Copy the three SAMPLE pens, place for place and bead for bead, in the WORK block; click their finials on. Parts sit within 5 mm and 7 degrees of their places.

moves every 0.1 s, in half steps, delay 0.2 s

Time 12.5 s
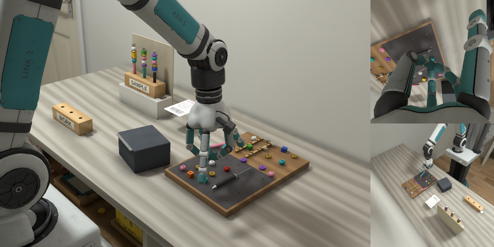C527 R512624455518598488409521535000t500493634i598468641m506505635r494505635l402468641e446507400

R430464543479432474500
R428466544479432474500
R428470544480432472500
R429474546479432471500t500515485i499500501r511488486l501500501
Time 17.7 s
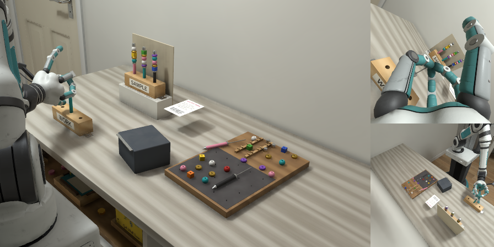C527 R410616545536504593593503464000t500493634i589471645m506505635r494505635l410471645e407526437

R502508499
R502508499
R500510497t500517482m493492494
R500510497
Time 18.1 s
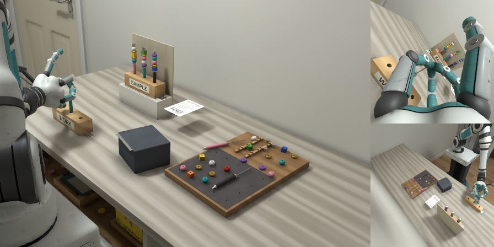C527 R410619545536504593593503464000t500493634i589471645m506505635r494505635l410471645e406528438

R499508498
R502506499
hold
R500500497
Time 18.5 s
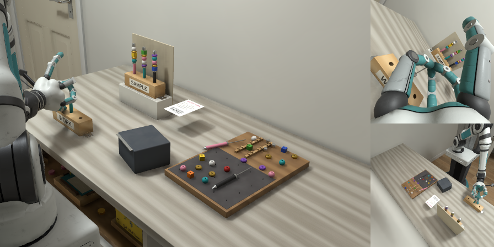C527 R410621545536504593593503464000t500493634i589471645m506505635r494505635l411471645e406529440

hold
Rm494493495
Rt500511490m496495497r507492491l499500500
R502496499t500502499m499499500r501498499l499500500
R502494499t500499500m500500499r500501499l499500500
R500492497m501501499r499501499
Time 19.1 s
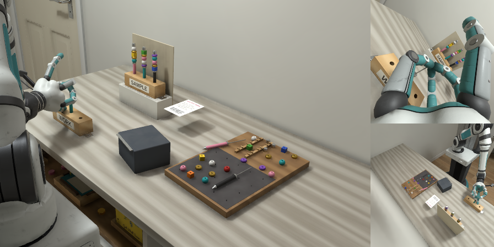C527 R410621545536504593593503464000t500493634i589471645m506505635r494505635l412471646e406529440

R500486497t500498500m501501499r500501499
R500480497t500498500m501502499r500501499l501500500
R499474496t500496499i508497496m501503499r499503499l493498496
R500472493t500494499i516495491m502506499r498506499l485495490
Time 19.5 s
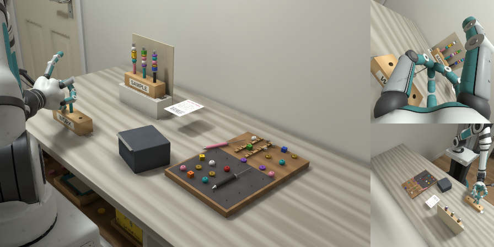C527 R410618545536504593593503464003t500491634i589471645m508506634r493506634l412471646e406528438

R500478493i514496492r498506499l484495490
R499488496t500496499i513496491r499504499l485495490
Ri510497492l490497492
Ri508497493l492498494
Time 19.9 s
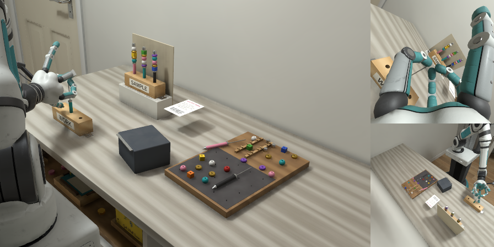C527 R410615544536505593593503464014t500485633i605466635m509512633r491512633l393465635e407525435

Ri505498495
R500494497i503499497l497499497
R500484497e500488503
R500468497i501500500e498472504
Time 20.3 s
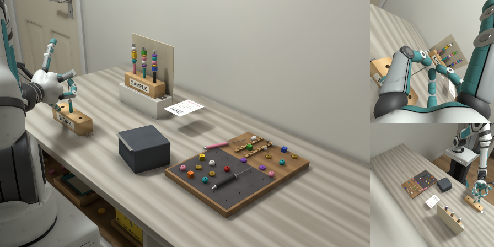C527 R410614544536504593593503464015t500485633i612464629m509512633r491512633l388464630e407525435

R500454497e500460503
R500448497e500456497
R502448499e502456496
R502454499e500460500
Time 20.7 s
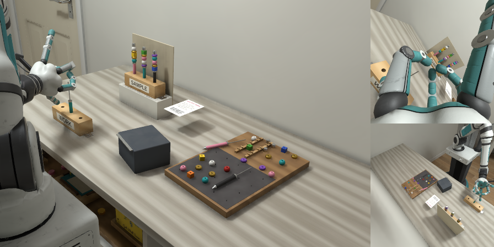C527 R410604544536504593593503464015t500485633i613463629m509512633r491512633l388463629e407516435

R500460497e498464504
R500462497e498464504
R500470497e497470510
R502484499e495484511
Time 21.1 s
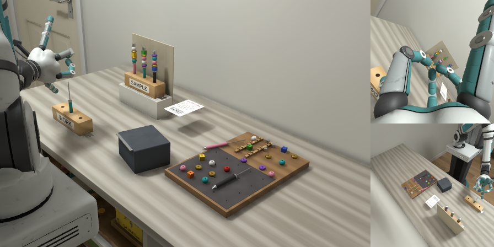C527 R410596544536504593593503464015t500485633i613463630m509512633r491512633l388463629e408507434

hold
R500498497
hold
hold
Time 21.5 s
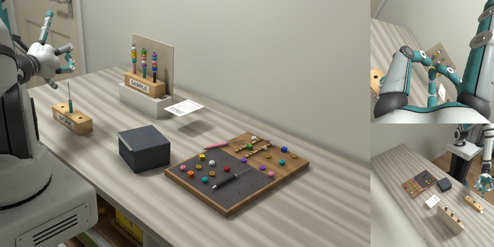C527 R410594544536504593593503464015t500485633i613463630m509512633r491512633l388463629e407505436

R513500481501508512500t500501500m498499499r501499500
R531506461500518527500t500505500m497497499r503496500
R551516441502532548500t500502499m498498498r501498499l500500501
R569526428505546565500t500507495i498501502m495493495r504494495l503501503
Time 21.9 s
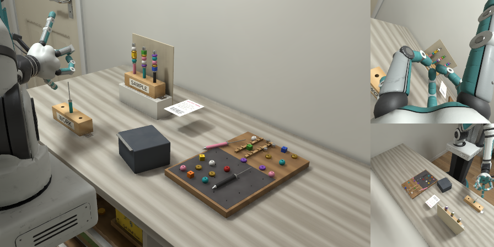C527 R415596538543510590588516456010t500487633i613464630m508511633r492510633l388463629e407503433

R579530421509558575500t500502500i500500499m499498500r501499500l499500500
R585530416514568578500t500504498i499500500m498498498r503497498l501501501
R588528417522576578500t500498503i502499498m500502502r500501502l498500499
R589522421528580576500t500501500i501500499m498500500r502499499l500500499
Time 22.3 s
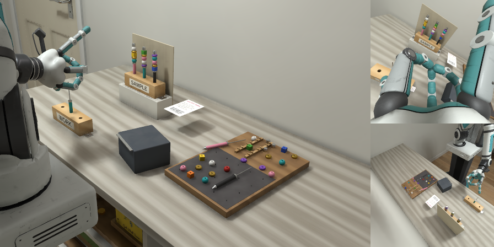C527 R430603523564531570548556432004t500491631i611464631m507507631r493508632l388464630e410498427

R588518427533584570500t500504498i497501503m496497498r504497497l504501503
R587514430535588566500t500499501i500500501m499500501r501500500l499499499
R584508435539590561500t500498502m500501501
R583504438540592555500l496499497
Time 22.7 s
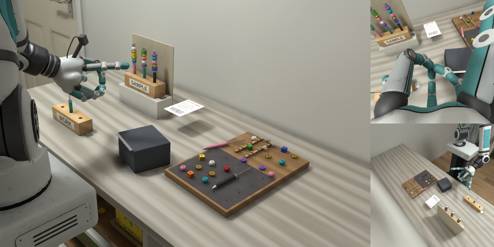C527 R450608505574556537468577445001t500493630i611464631m506507631r493507632l392465634e419493421

R582506439541594550500r501501500l498499498
R581510442540596545500i501500499l499500499
R578514444539596541500
R577518447540598538500
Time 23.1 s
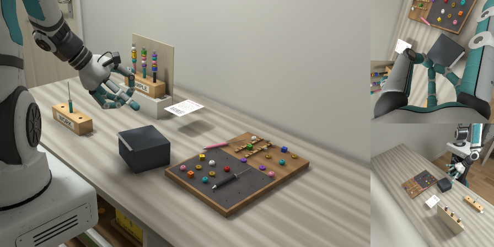C527 R467611491563577508423562511005t500490633i612464630m507508633r493508633l388463630e428490415

R576524448537600535500i502499498
R575528451534602530500
R574534452533602528500
R572538453531604527500i501500499
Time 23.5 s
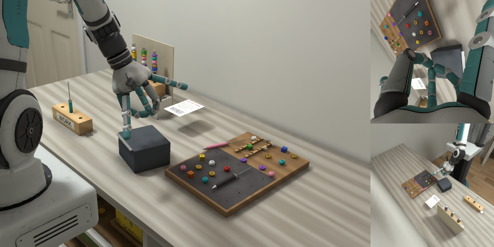C527 R483617480540591492447529580006t500490633i612464630m507508633r493508633l387463629e438490413

R571542454529604523500
R570546457526604523500
R568546458525606521500
R567546457521602519500
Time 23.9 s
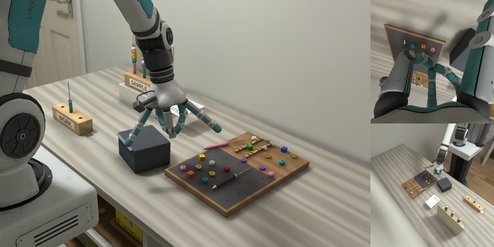C527 R499627470514599493521504598006t500490633i612464630m507508633r493508633l387463629e450493415

R566548455515578514500i502499498
R562548456507548507500
R549540465502524503500
R531528475i500500499
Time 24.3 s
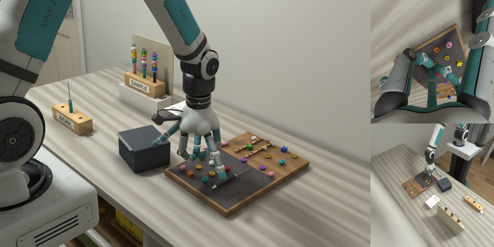C527 R513638461500600500573500568006t500490633i612464630m507508633r493508633l387463629e464498415

R515514487
hold
Ri504499497
Ri504499496
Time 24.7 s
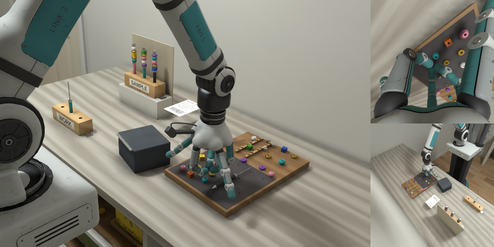C527 R517642458500600500575500566006t500490633i609465632m507508633r493508633l387463629e468501416

hold
Ri501499499
hold
R499498498
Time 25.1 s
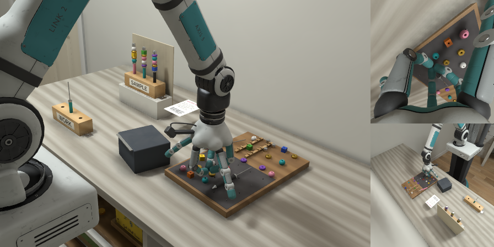C527 R517642458500600500575500566006t500490633i613463629m507508633r493508633l387463629e468500416

hold
hold
R497510502
R493522507
R493524507
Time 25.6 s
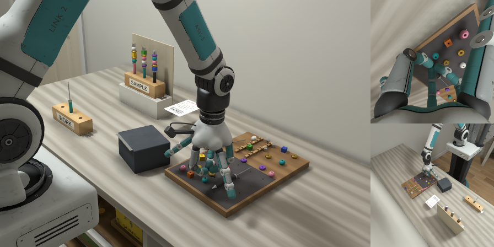C527 R517643458500600500575500566006t500490633i613463629m507508633r493508633l387463629e469501416

R495518504
R498514501
R500512500
R500508497
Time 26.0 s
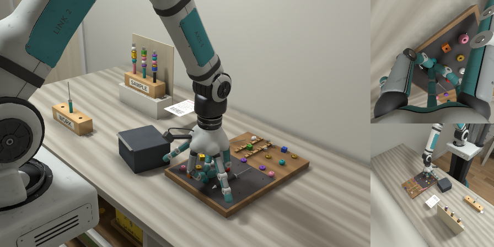C527 R516647460500600500575500566006t500490633i613463629m507508633r493508633l387463629e470503419

R498504497
R486502501
R476502505t500499501
R481502501
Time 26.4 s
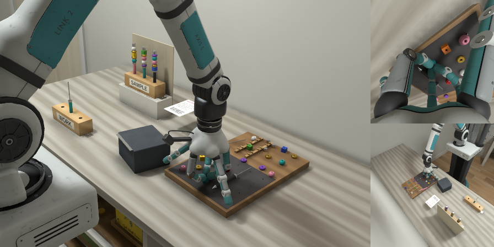C527 R516648460500600500575500566005t500490632i613463629m507508632r493508632l387463629e470504419

hold
R498494497t500498502
R499486498
R499480498t500499500
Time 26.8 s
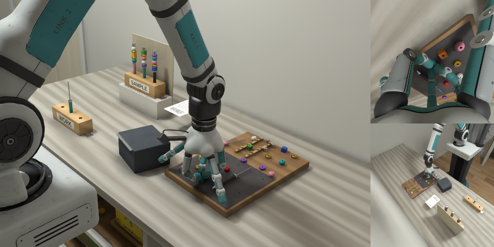C527 R513648461500600500575500566005t500490633i613463629m507508632r493508632l387463629e469503420

R500482497t500501499
R500488497
hold
hold
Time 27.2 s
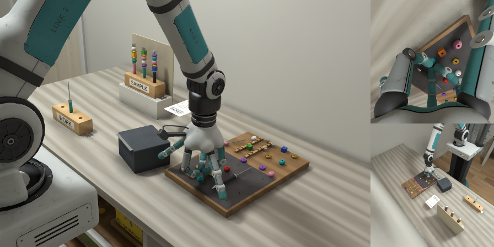C527 R513645461500600500575500566006t500489633i613463629m507508633r493508633l387463629e467501418

hold
R504488495500508500500t500496500m501503500r499503500
R510478490500518500500t500495500m502504500r498504500
R521478485502534499500
